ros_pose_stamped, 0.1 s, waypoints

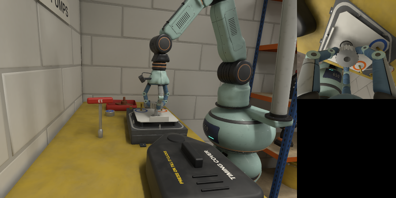R 380 61 989, 0 0 -100, 1 -100 0, 48, tips 0 -30 145, 28 17 146, -29 17 145. Base. Camera 547 748 1161, -18 -96 -21, -98 17 5
pose: {position: {x: 0.3797, y: 0.0606, z: 0.9891}, orientation: {x: 1.000, y: 0.005, z: -0.001, w: 0.002}}
gripper: {position: 0.0483}
thumb: {thumb_x: 0.0000, thumb_y: -0.0302, thumb_z: 0.1450}
index: {index_x: 0.0280, index_y: 0.0167, index_z: 0.1456}
middle: {middle_x: -0.0292, middle_y: 0.0166, middle_z: 0.1455}
base: {forward: 0.0000, left: 0.0000, turn_left: 0.000}

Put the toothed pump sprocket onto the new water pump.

pose: {position: {x: 0.3814, y: 0.0629, z: 0.9804}, orientation: {x: 1.000, y: 0.005, z: -0.002, w: 0.002}}
gripper: {position: 0.0346}
thumb: {thumb_x: 0.0000, thumb_y: 0.0017, thumb_z: 0.1281}
index: {index_x: -0.0143, index_y: -0.0057, index_z: 0.1157}
middle: {middle_x: 0.0133, middle_y: -0.0079, middle_z: 0.1155}
base: {forward: 0.0003, left: 0.0000, turn_left: 0.000}
